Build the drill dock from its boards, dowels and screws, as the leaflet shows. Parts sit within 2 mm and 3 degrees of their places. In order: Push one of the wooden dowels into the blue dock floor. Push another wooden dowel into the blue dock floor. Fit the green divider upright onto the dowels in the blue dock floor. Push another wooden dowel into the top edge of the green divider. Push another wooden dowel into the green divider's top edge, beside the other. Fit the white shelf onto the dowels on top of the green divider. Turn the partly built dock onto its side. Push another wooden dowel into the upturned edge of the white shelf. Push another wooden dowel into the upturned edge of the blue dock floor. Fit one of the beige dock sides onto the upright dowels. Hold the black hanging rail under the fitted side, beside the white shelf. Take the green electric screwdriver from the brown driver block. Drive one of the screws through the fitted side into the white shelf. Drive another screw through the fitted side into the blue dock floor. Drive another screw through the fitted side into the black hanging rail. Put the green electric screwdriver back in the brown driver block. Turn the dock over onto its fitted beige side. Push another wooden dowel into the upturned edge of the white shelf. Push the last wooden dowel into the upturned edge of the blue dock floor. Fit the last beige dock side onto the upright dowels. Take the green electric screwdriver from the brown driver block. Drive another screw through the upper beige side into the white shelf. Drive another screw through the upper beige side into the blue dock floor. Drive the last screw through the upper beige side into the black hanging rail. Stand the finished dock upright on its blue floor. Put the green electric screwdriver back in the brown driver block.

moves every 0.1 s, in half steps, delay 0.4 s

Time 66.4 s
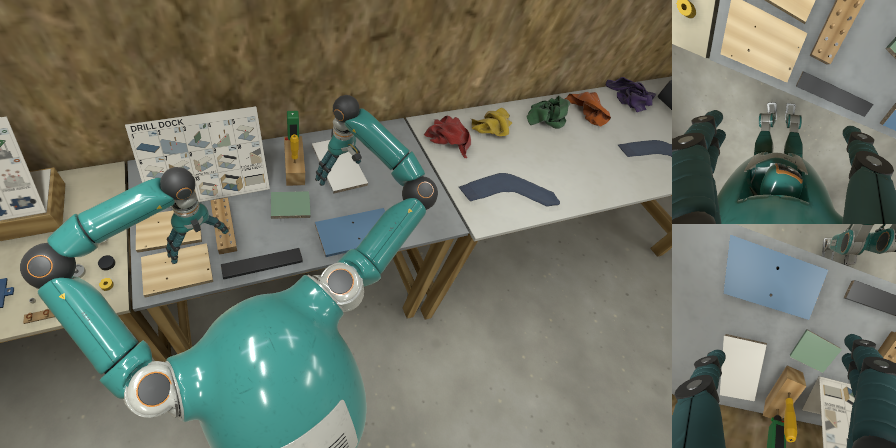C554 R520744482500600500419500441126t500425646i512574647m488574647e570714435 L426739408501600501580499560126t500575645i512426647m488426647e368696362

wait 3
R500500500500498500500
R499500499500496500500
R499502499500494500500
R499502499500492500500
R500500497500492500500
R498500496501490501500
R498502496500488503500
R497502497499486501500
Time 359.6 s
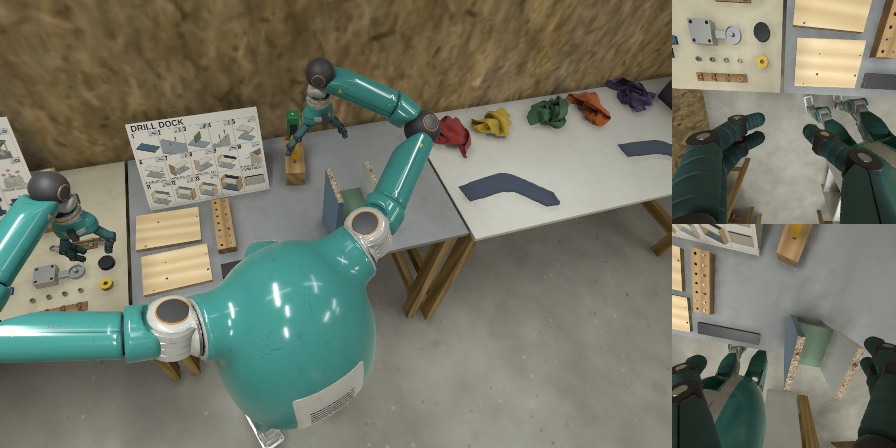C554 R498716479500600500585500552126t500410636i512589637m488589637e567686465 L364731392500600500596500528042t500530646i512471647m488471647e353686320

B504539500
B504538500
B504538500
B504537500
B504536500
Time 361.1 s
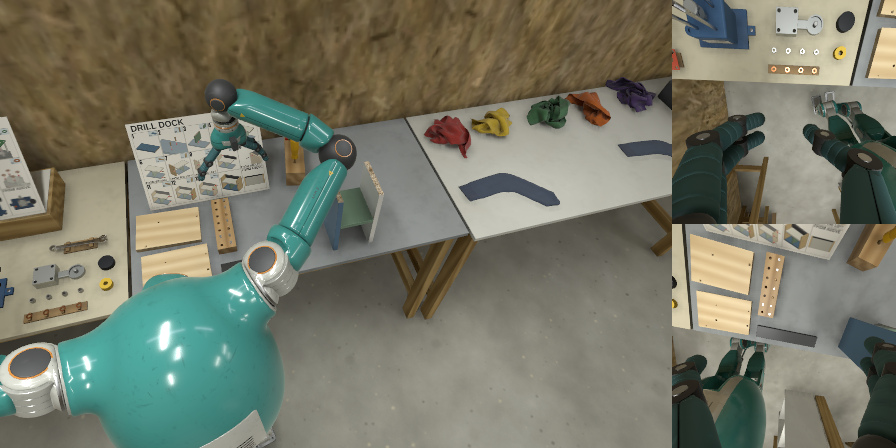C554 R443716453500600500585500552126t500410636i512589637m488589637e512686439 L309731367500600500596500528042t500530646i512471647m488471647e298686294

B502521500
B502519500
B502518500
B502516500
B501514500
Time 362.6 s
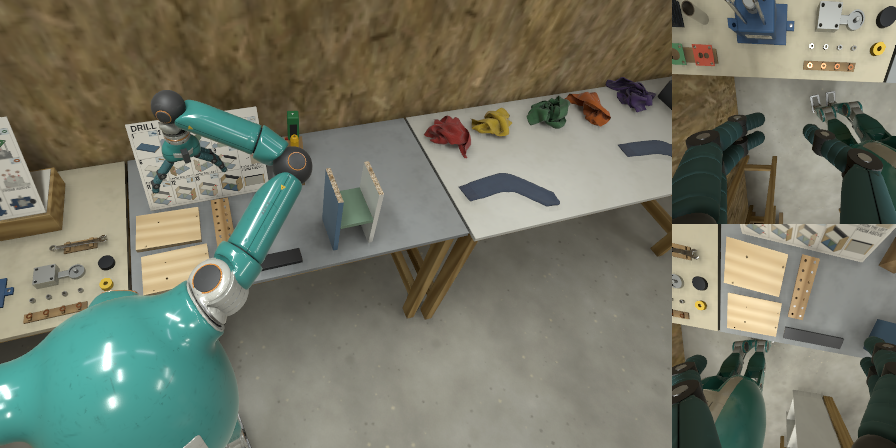C554 R418716441500600500585500552126t500410636i512589637m488589637e487686428 L284731356500600500596500528042t500530646i512471647m488471647e273686283

hold
hold
R497502500500502500500
R478508507500512500500e485492505
R455518514500522500500e467492513
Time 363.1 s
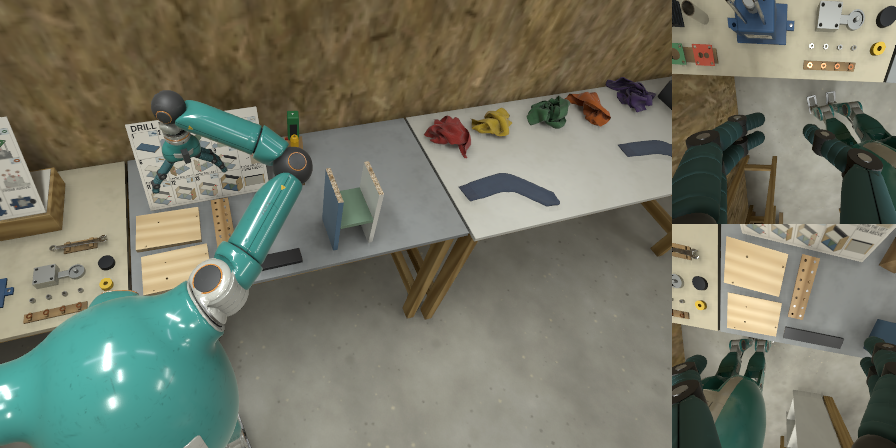C554 R418716441500600500585500552126t500410636i512589637m488589637e487686428 L284731356500600500596500528042t500530646i512471647m488471647e273686283

R436536521500534500500e450504523
R425552524500544500500
R425562524501548501500
R429564522501548501500
R436564521501548501500
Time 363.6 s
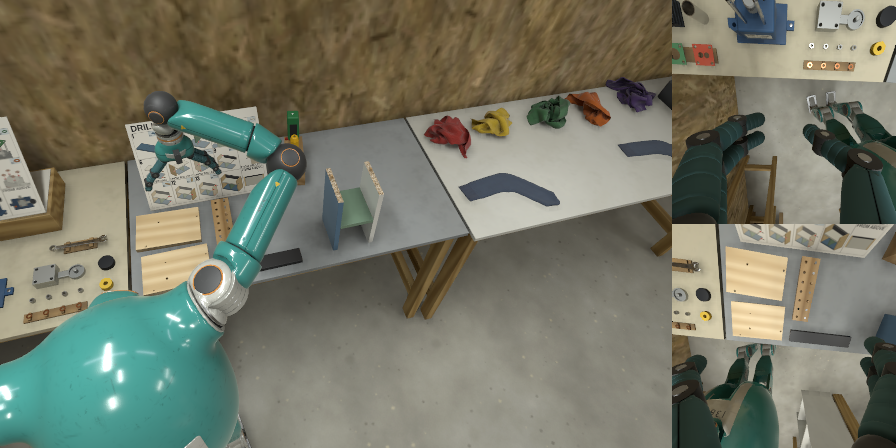C554 R412719443500600500591500541126t500410636i512589637m488589637e483685429 L284731355500600500596500528042t500530646i512471647m488471647e273686283

R440564519501548501500
R444562517501546501500
R447562517501546501500
R450562517501548501500
R453562514501548501500
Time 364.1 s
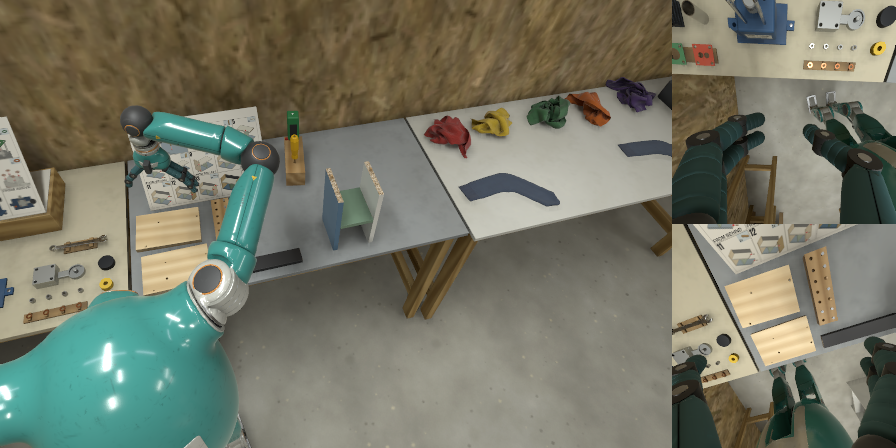C554 R392736449500600500600500497126t500410636i512589637m488589637e466691436 L284731355500600500596500528042t500530646i512471647m488471647e273686283

R455560514501548501500
R458560514501548501500
R458560514501548501500
R460560512501548501500
R464560511501546501500
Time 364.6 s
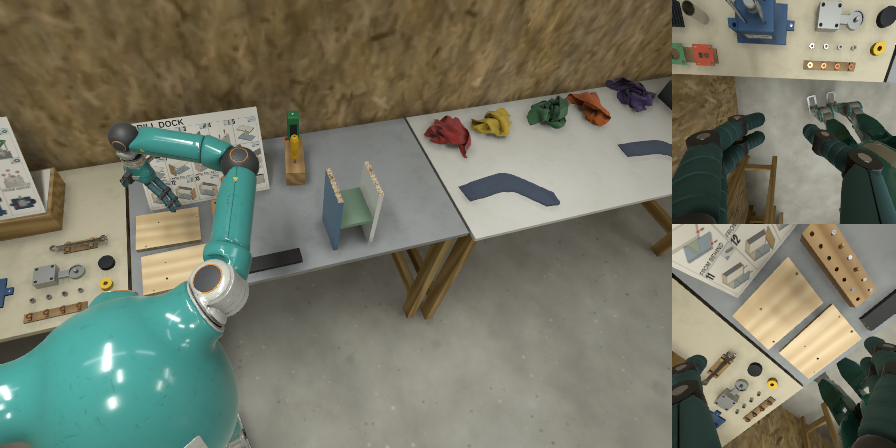C554 R378753454500600501589501453126t500410636i512589637m488589637e453698439 L284731355500600500596500528042t500530646i512471647m488471647e273686283

R467560510501546501500
R467560510501548501500
R469564510500546503500e464528495
R476566508501540501500
R482568505501532501500
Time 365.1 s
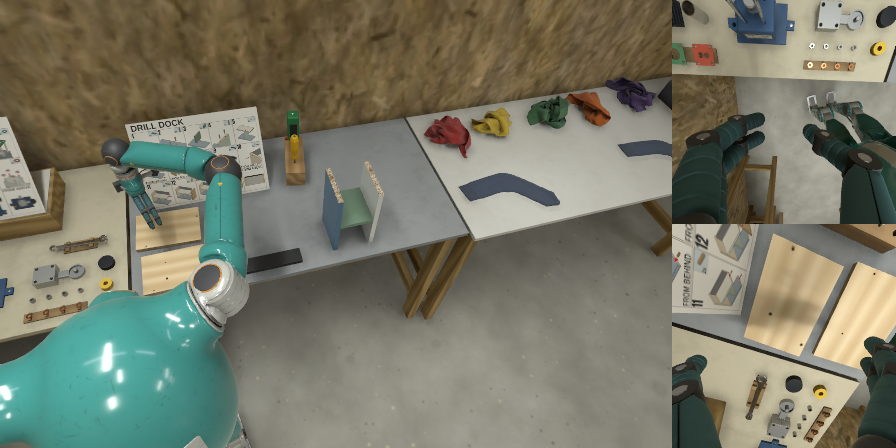C554 R367770457500600501559501419126t500410636i512589637m488589637e441707439 L284731355500600500596500528042t500530646i512471647m488471647e273686283

R489558503501518501500
R497544500500506500500
R500522500
R500508500
hold
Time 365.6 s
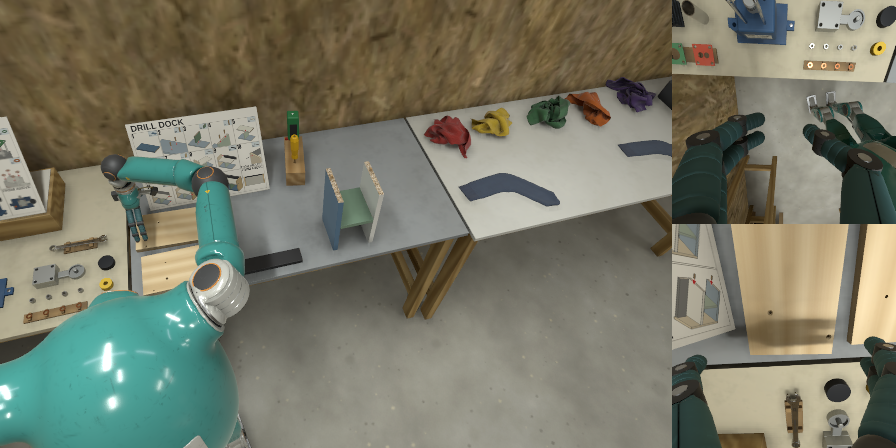C554 R360788459500600502526502403126t500410636i512589637m488589637e432716437 L284731355500600500596500528042t500530646i512471647m488471647e273686283

hold
hold
R497512497
R496524496
R496538496
R496544499
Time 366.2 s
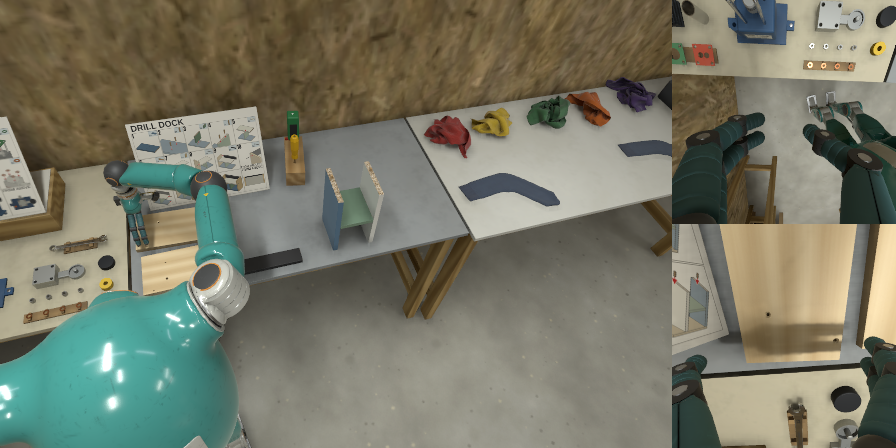C554 R360792459500600502525502403126t500410636i512589637m488589637e431719436 L284731355500600500596500528042t500530646i512471647m488471647e273686283

R499542499
R499530499501498501500
R500516500
hold
hold
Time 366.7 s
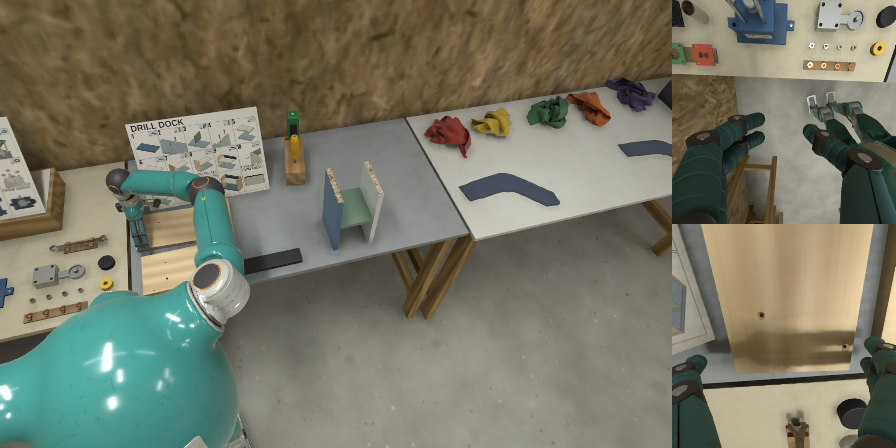C554 R359801459500600502525502403126t500410636i512589637m488589637e429723435 L284731355500600500596500528042t500530646i512471647m488471647e273686283

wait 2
R500502500
hold
R500502500
R500502500
hold
R500502500
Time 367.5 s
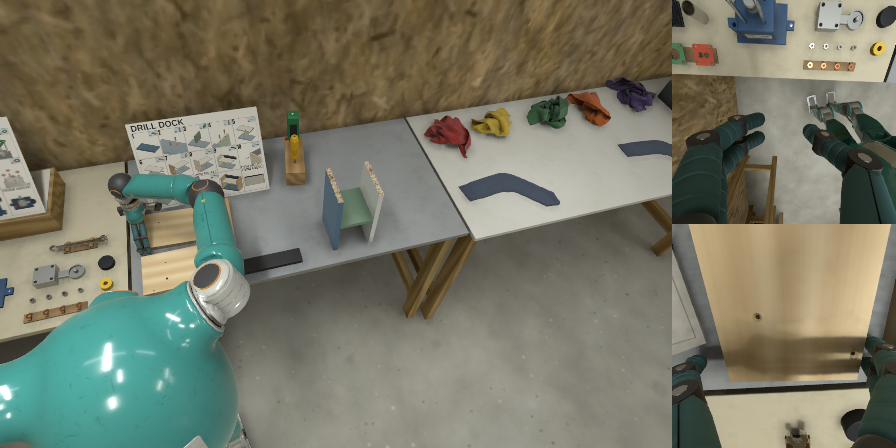C554 R359804459499600502525502403126t500410636i512589637m488589637e428726434 L284731355500600500596500528042t500530646i512471647m488471647e273686283

hold
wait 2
R500496500
R500494500
hold
hold
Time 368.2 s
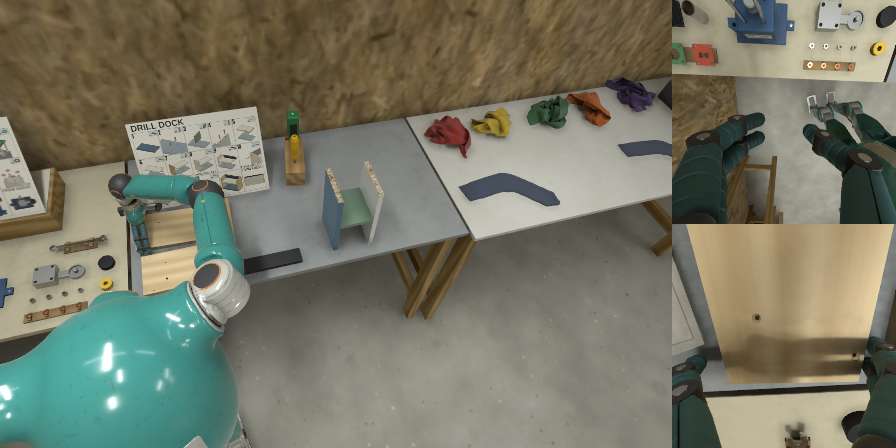C554 R359804459499600502525502403126t500410636i512589637m488589637e428726434 L284731355500600500596500528042t500530646i512471647m488471647e273686283

hold
Rt500504503i500494504m500495504
hold
Rt500504503m500494504
Rt500504503i500499500m500498501
Rt500504503i500501499
Rt500504503i500501499
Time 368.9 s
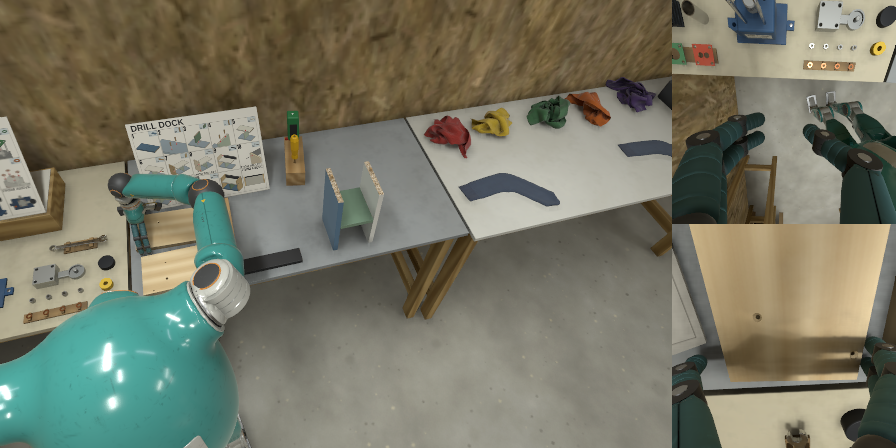C554 R359804459499600502525502403126t500411636i512588638m488588638e428726434 L284731355500600500596500528042t500530646i512471647m488471647e273686283

R500500500t500505503
Rt500505503i500501500
Rt500504502
Rt500503502
Rt500503501
